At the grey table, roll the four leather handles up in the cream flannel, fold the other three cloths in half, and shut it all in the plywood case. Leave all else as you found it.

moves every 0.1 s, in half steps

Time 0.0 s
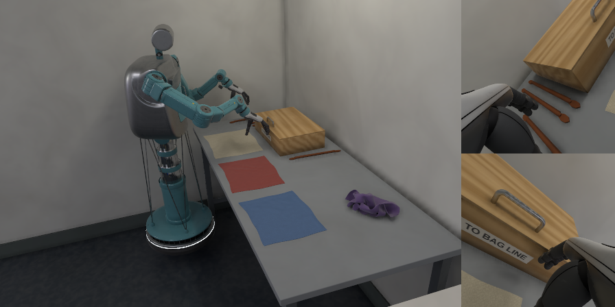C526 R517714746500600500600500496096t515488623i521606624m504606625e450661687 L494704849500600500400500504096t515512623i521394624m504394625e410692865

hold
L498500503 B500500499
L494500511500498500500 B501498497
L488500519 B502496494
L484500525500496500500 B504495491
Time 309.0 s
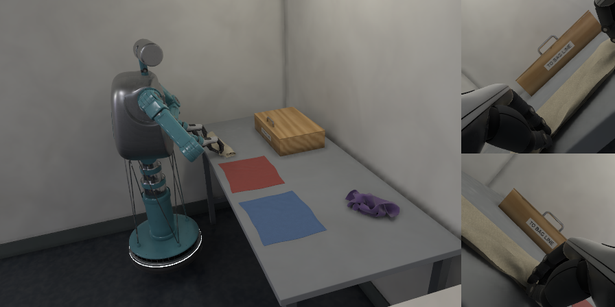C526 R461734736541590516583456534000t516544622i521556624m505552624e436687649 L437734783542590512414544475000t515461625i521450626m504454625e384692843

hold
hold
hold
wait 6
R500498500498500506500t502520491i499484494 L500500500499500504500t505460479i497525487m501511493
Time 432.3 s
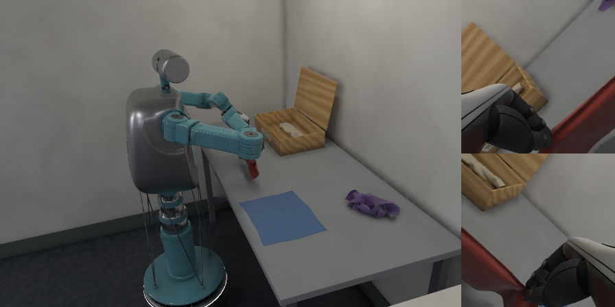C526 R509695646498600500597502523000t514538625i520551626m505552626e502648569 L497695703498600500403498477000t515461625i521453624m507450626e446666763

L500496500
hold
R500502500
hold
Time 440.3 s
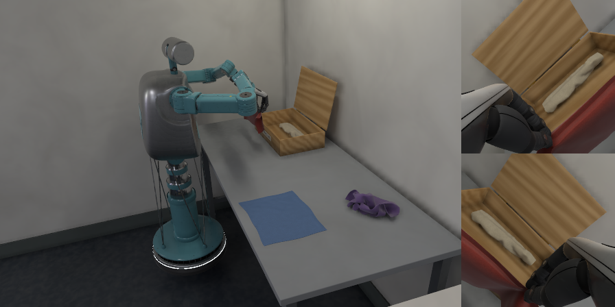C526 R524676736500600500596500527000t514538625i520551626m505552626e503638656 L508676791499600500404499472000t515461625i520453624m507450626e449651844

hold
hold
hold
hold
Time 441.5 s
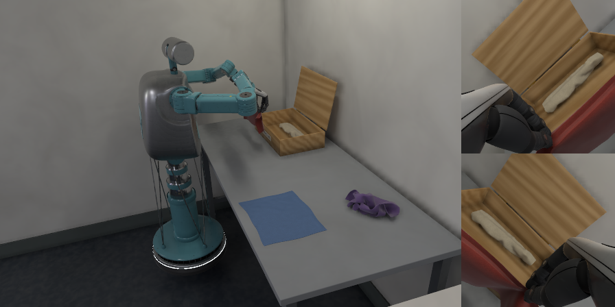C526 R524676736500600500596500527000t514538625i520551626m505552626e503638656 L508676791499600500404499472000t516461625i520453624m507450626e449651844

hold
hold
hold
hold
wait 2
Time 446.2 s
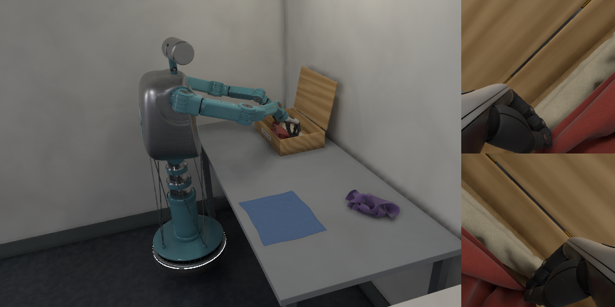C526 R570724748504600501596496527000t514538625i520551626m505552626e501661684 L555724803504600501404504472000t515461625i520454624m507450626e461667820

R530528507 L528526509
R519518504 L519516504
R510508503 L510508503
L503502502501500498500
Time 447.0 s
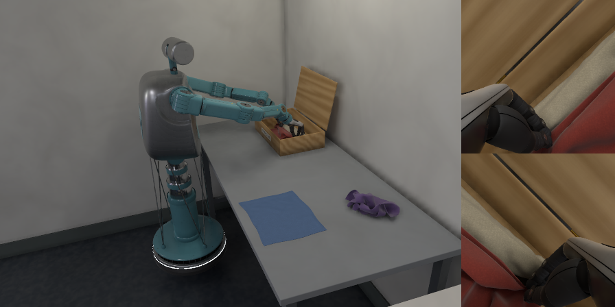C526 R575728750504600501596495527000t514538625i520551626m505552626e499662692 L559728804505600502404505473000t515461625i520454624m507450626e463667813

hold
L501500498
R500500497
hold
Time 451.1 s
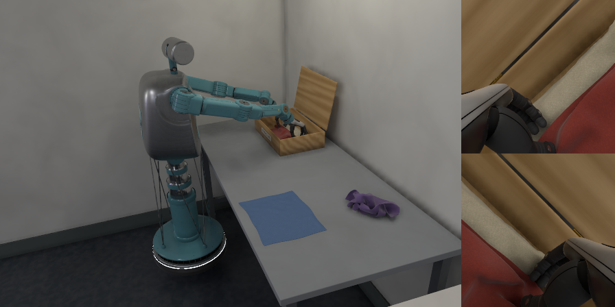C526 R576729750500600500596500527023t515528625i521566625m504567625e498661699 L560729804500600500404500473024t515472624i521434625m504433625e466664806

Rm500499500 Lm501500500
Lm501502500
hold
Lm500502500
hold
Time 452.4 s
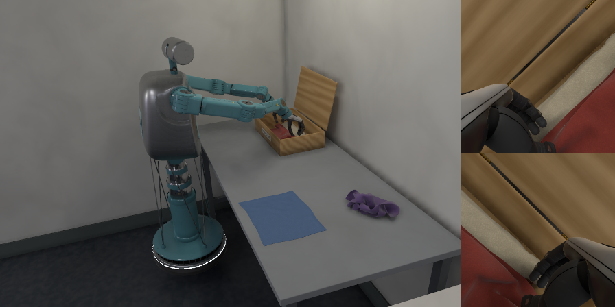C526 R572721748501600500596499527022t515529624i521566625m504566625e502658687 L556721803500600500404500473023t515472624i521434625m504435625e463663817

R485490496 L485488496
hold
hold
R498496499t500499500 L498498499m500499500
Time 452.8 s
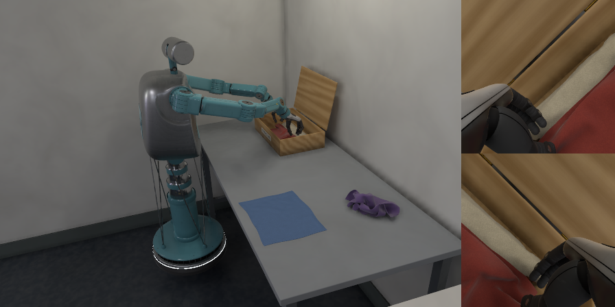C526 R570720748500600500596500527022t515529624i521566625m504566625e502657685 L555720803500600500404500473023t515472624i521434625m504435625e462663819

R492478497t500494500i500506500m500506500 L491480498t500506500i500494500m500494500
R484458491t500493500m500507500 L483460500m500493500
R472442487i500506500 L471440498
R460436483 L458434496i500498500
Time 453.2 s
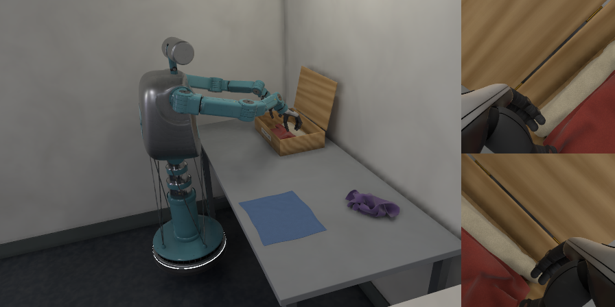C526 R566710746501600500596499527035t515522624i521572626m504572625e504654678 L550710802500600500404500473035t515478624i521428625m504428625e460662825

R444446478i500501500 L439446492t500501500
R430466473500500503500e501482436 L424466488
R422482471 L415482486e462502551
R417490470499500504500 L414490485499500504500e462502547
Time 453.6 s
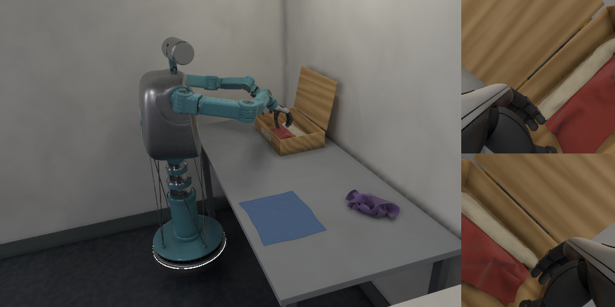C526 R551703740500600500596500527036t515522624i521572626m504573625e504651665 L534703800501600500404501473035t515478624i521428626m504428625e453661836

R416496469 L412496484e463504540
R417500470 L412500484
R416506472 L413506482
R416514472 L414514481
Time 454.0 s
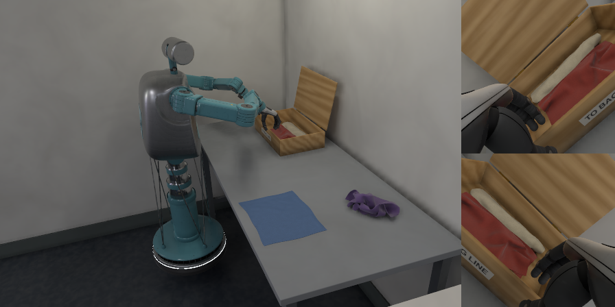C526 R533703734500600500596500527036t515522624i521572626m504573625e502651655 L516704796500600500404500473035t515478624i521428626m504428625e445663844

R419522474498500503500 L418522479
R420528477e490514477 L420528477
R420530477e488516479 L420532477
R423532480e489520484 L423530480
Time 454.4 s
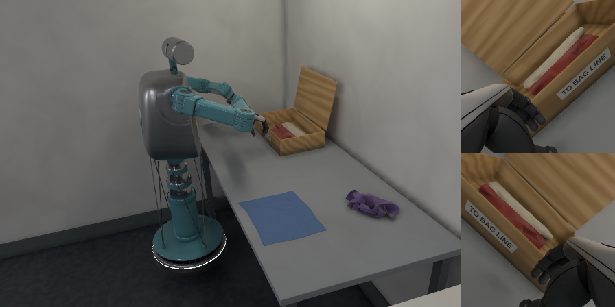C526 R516709729499600500596501527036t515522624i521572626m504573625e499655649 L498709791499600500404499473035t515478624i521428626m504428625e438668847

R440524483 L440524483499500502500
R461516488 L461518488
R481508496 L481508496
hold
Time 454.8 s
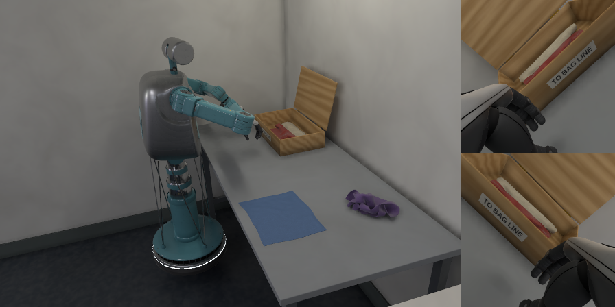C526 R509712727499600499596502527036t515522624i521572626m504573625e497658647 L491712789499600500404499472035t515478624i521428626m504428625e434671848

hold
hold
R500500500 B500499500
B498494500
B496484500
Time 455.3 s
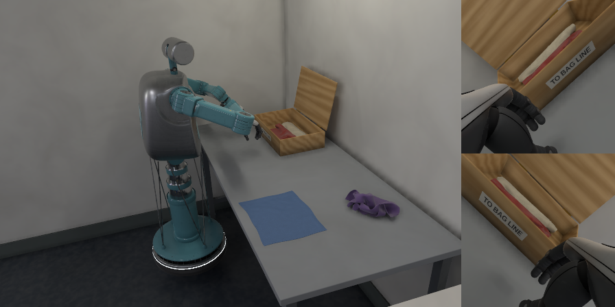C526 R509712725498600499596502527036t515522624i521572626m504573625e497658647 L491712788499600499404498473035t515478624i521428626m504428625e434671847

B493473501
B491462501
L500500497 B489454500
B487447500
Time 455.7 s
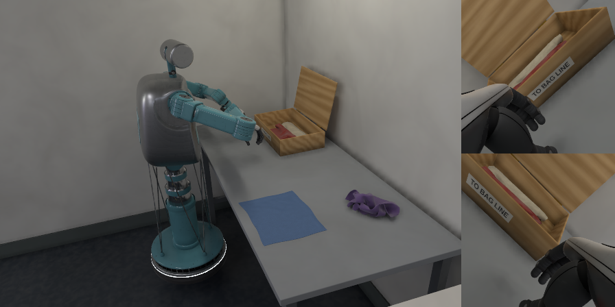C526 R510712707498600499596502527036t515522624i521572626m504573625e498658631 L492712769499600499404498472035t515478624i521428626m504428625e434671831

B485442501
L500500497 B484439502
B485438501
B485440501
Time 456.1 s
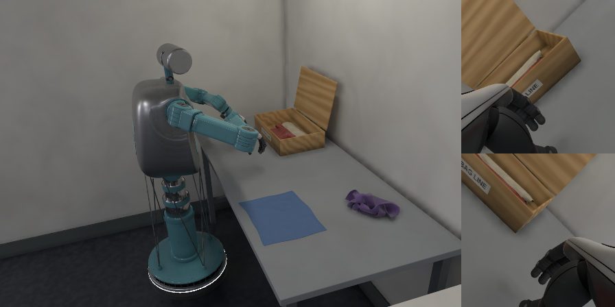C526 R511712679498600499596502528036t515522624i521572626m504573625e499658603 L492712741499600500404499472035t515478624i521428626m504428625e435671803

B486443501
B487449501
B489456500
B491464500
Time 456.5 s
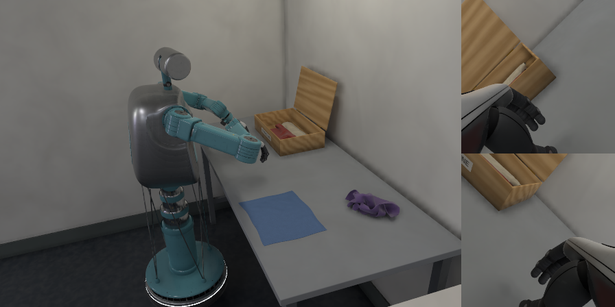C526 R511712656498600499596502528036t515522624i521572626m504573625e500658579 L493712718499600500404499472035t515478624i521428626m504428625e435671779

B494474501
B496485501
B499494500
B500494500
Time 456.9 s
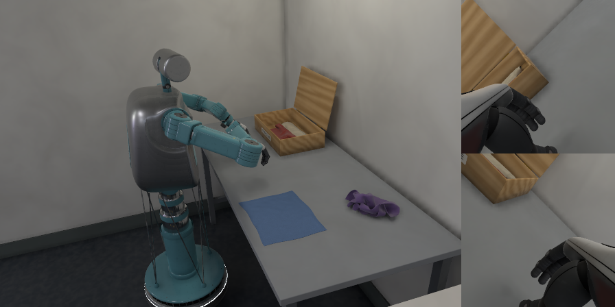C526 R512712650498600499596502528036t515522624i521572626m504573625e501658571 L493712712499600500404499472035t515478624i521428626m504428625e436671771

B500486500
B499475499
B499465499
B500457500
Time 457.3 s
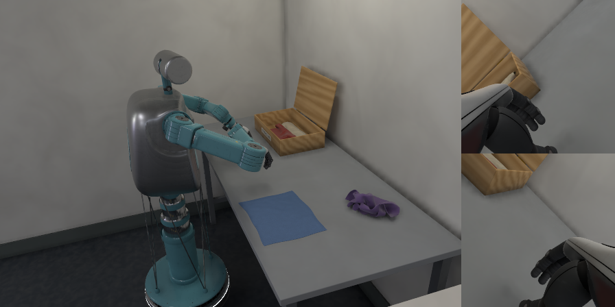C526 R515712638498600499596502528036t515522624i521572626m504573625e503658561 L496712701499600499404499472035t515478624i521428626m504428625e438671761

B500450500
B499444500
B499440499
B499437499
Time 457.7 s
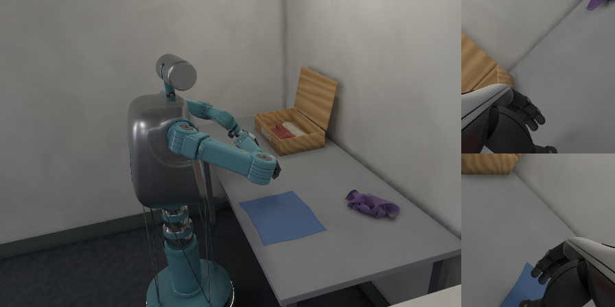C526 R522712613498600499596502528036t515522624i521572626m504573625e510658538 L503712676499600499404499472035t515478624i521428626m504428625e445671738

B499434499
B499433500
B499434500
B499437499
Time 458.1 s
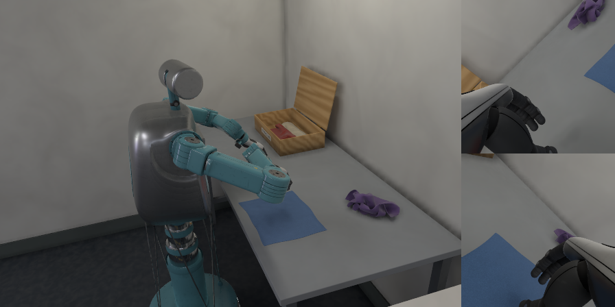C526 R530712584498600499596502528036t515522624i521572626m504573625e517658509 L512712647499600500404498472035t515478624i521428626m504428625e453671709

B499440499
B500444500
B500450500
B499457500
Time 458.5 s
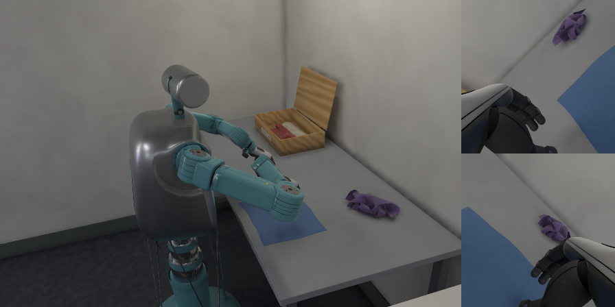C526 R536712561498600499596502528036t515522624i521572626m504573625e524658484 L518712623498600500404498472035t515478624i521428626m504428625e460671684

B499465500
B500473499
B500482499
B500492500
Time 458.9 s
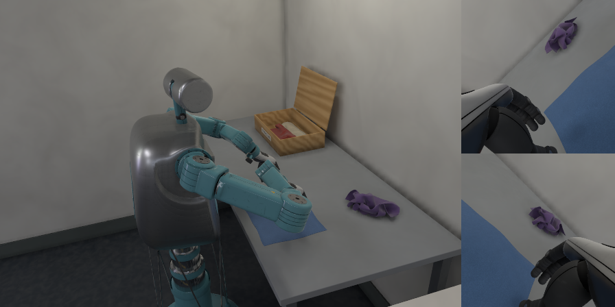C526 R539712550498600499596502527036t515522624i521572626m504573625e527658471 L521712612498600500404498472035t515478624i521428626m504428625e464671672

hold
hold
hold
hold
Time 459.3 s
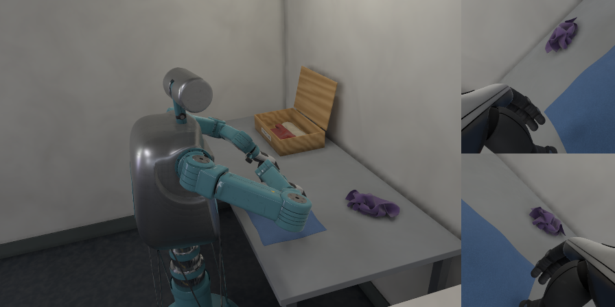C526 R539712551498600499596502527036t515522624i521572626m504573625e527658471 L521712613499600500404498472035t515478624i521428626m504428625e464671672

hold
hold
R501514496 L500514497
R502528491 L501528496
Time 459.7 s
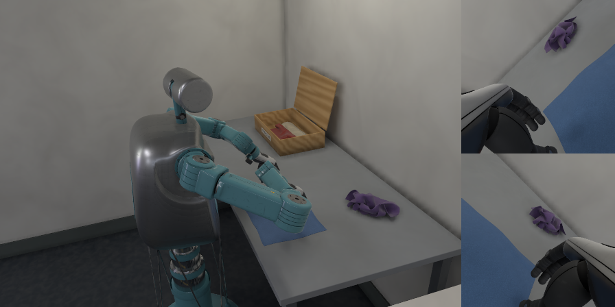C526 R539714550498600499596502528036t515522624i521572626m504573625e527658471 L521714613498600499404498472035t515478624i521428626m504428625e463671671

R501540488 L499540494
R502548487 L499546494
R502552484 L499552492
R501554486 L499552492
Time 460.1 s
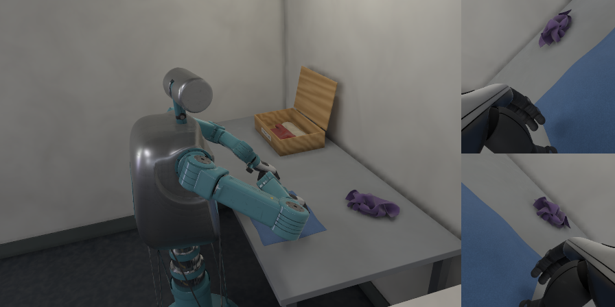C526 R539724547498600499596502528036t515522624i521572626m504573625e524663468 L521724611498600500404498472035t515478624i521428626m504428625e462676669

R501554488e490518493 L500552493
R502552491e492516497 L499552494
R502540494 L500540497
R500526497 L500528500
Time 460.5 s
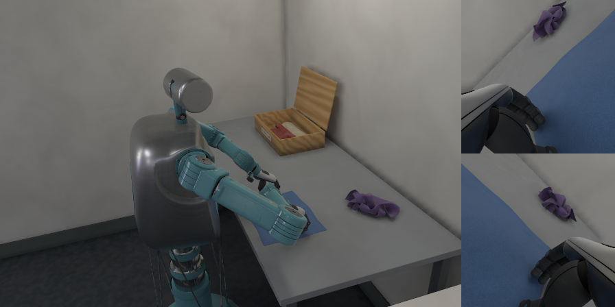C526 R540734545498600499596502527036t515522624i521572626m504573625e523666468 L521734610498600500404498472035t515478624i521428626m504428625e460680667

R500512500
R499504502 L500504500
hold
R500500500
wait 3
R500500503 L499500502
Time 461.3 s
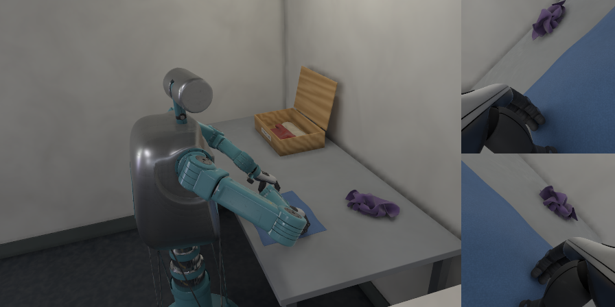C526 R540735546498600499596502527036t515522624i521572626m504573625e522667468 L521735610499600500404498472035t515478624i521428626m504428625e460681667

hold
hold
hold
L502502501
R500504500 L502504501
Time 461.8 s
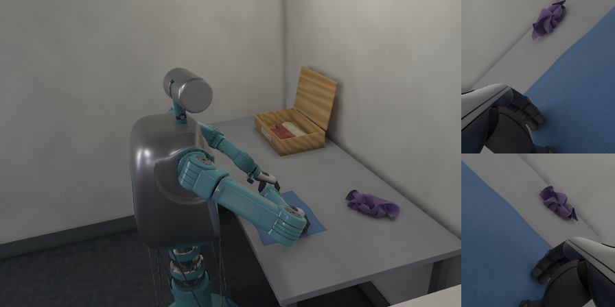C526 R540735546498600499596502527036t515522624i521572626m504573625e522668468 L521735611499600500404498472035t515478624i521428626m504428625e460681667

R500508500 L500506500
R500508500 L498508499
R498510499 L500510500
hold
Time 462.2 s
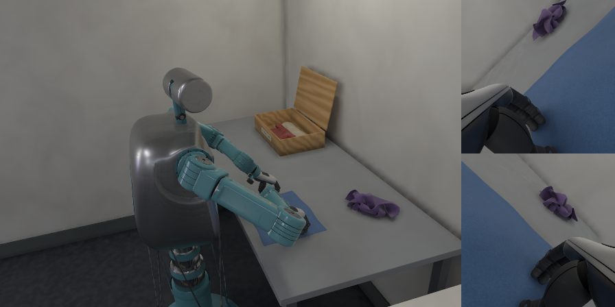C526 R540735546499600500596501527035t515522624i521572625m504572625e522668468 L521735611499600500404499472035t515478624i521429625m504428625e459681667

R498508499 Li500499500
hold
Ri500501500 Li501498500
Lm500498501
Rm500501501
Rt501503500i500499501m500498501 Lt500497500i500501501m500501501
Rt500505500i500496500m500496500 L498508499t500495500i500503501m500504501
Ri500496500m500495500 Lt500495500i500504500
Rt500505500i500495500m500495500 L497508500t500495500i500506500m500505500
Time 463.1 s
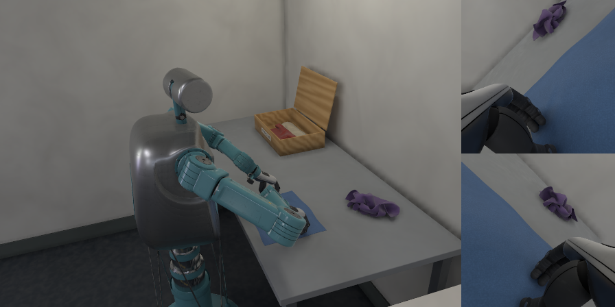C526 R540735546499600500596501528029t515525624i521569625m504569625e522668468 L521735611500600500404500472029t515475624i521430626m504431625e459681667

Rt500504500i500496500m500496500 Lt500495500i500506500m500505500
Rt500504500i500496500m500496500 Li500505500m500505500
Rt500504500i500495500m500495500 Lt500495500i500506500m500505500
Rt500504500 Lt500495500i500506500m500505500
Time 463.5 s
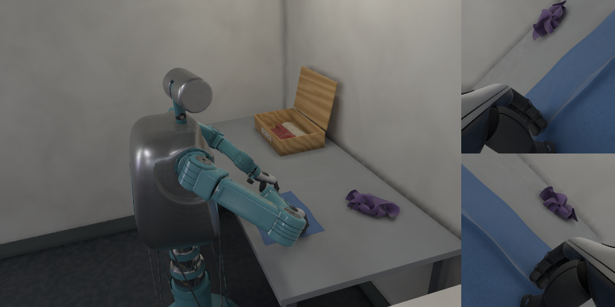C526 R540735546499600500596501528019t515529624i521564625m504563625e522668468 L521735611499600499404499472019t515471625i521437625m504437625e459681667

Rt500505500i500496500m500496500 Lt500495500i500505500m500505500
Rt500505500i500495500m500496500 Lt500494500i500506500m500505500
Rt500505500m500496500 Lt500494499i500505500m500504500
Rt500505499i500496500m500496500 Lt500494499i500505500m500504500
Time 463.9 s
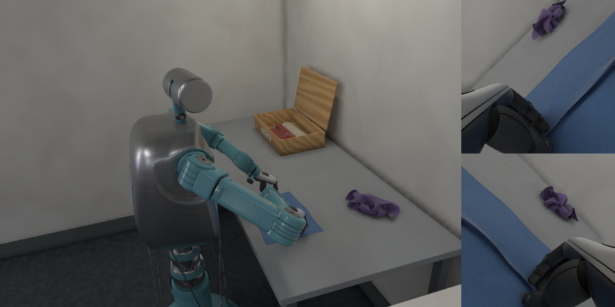C526 R540735546499600500596501528009t515534625i521558625m504558625e522668468 L521735610499600499404499472007t515465625i521444626m504443625e459681667

Rt500505499i500496500m500496500 L500506500t500494500i500506500m500504500
Rt500505500i500496500m500496500 Li500506500m500504500
Ri500496500m500496500 L497508500t500494500i500507499m500505500
R497510498t500504500i500496500m500496500 Lt500491499m500505500
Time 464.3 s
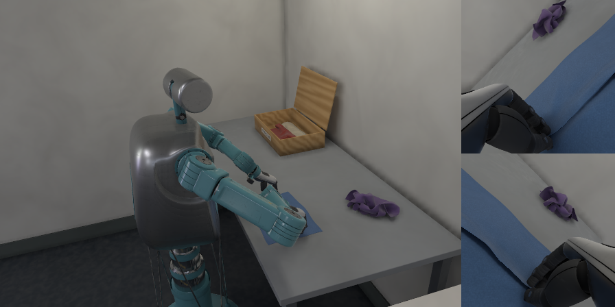C526 R540735546499600500596501528001t515538625i521555625m504554625e522668468 L521735611499600499404499472000t515463626i521449626m504447626e459681667

Rt500506500i500495500m500495500 Lt500496499i500503499m500506500
Rt500503500i500494499m500495500 Lt501491497i499504498m500502498
R497510498t500502499i500499499m500494499 Lt502479492i498511495m500506496
Rt500511497i500493498m500497499 Lt503468487i498518492m500509495
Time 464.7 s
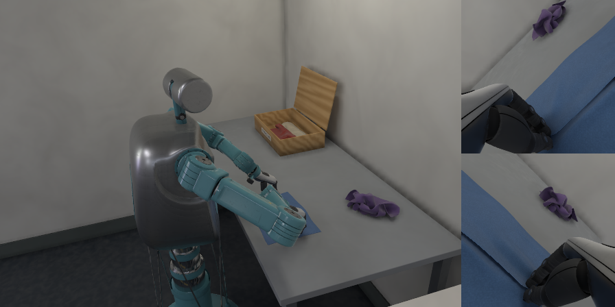C526 R540735546499600500596501528000t515537626i521552626m504551626e522668468 L521735610499600499404499472000t514463626i521451625m504449625e459681667

R498508496t502522492i499486495m501494497 L499508502t504466485i498520491m501510495
R498508496t503532486i498480491m501491494 Lm501510495
Rt503533485i497479490
Rm501491495
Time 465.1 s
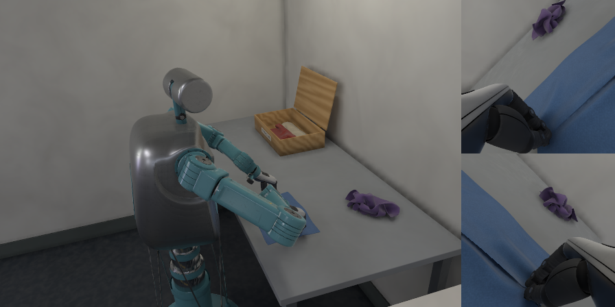C526 R540735546499600500596501528000t516540625i521551626m504548624e522668468 L521735610499600499404499473000t512457624i521455624m504450625e459681667

hold
L500508503
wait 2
R500508497
L498510503
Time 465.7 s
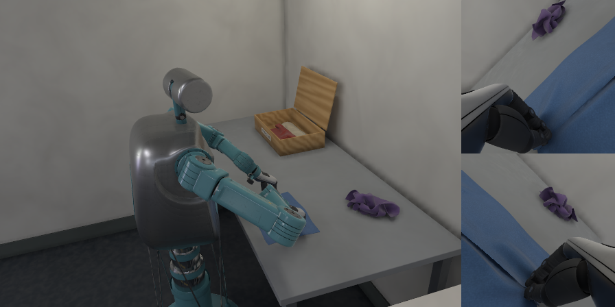C526 R540735546499600500596501528000t516541625i522551626m506548624e522668468 L521735610499600499404499473000t512456624i521455624m504450625e460681667

R500510497
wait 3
R500508497
hold
hold
R498494496 L498492503
R498478496 L499476504
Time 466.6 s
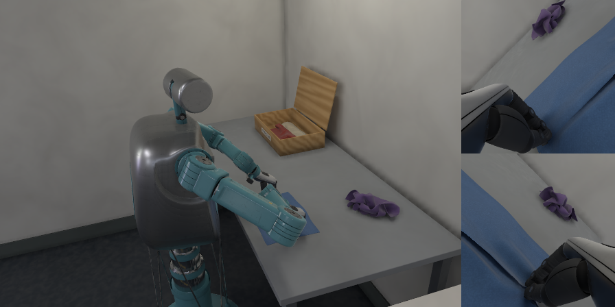C526 R540734546498600499596502527000t516541625i522551626m506548624e522668468 L521734611499600500404499472000t512455624i521455624m504450625e459681667

R500458497 L502456504
R498444499 L500444500500500503500m501510495
R498438499 L501436498
R500438500e511466496 L501436498e519474504
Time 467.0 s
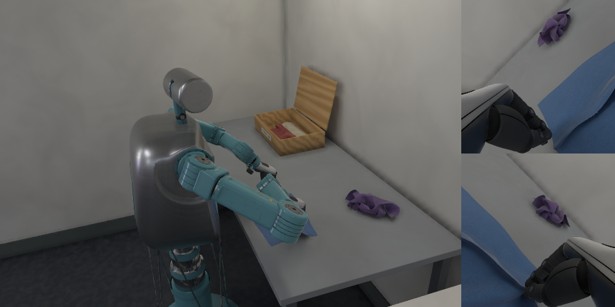C526 R539722546498600499596502528000t516541625i522551626m506548624e523663466 L521722611498600500404498472000t511454623i521455624m503450625e462678668

R500440500e511464498 L501438498t504502501i500494502m501499500e518472506
R500440500 L500440500e519474504
R500438500 L500440500i500496501
R502438501 L503438500t503492497i500504498m501503498
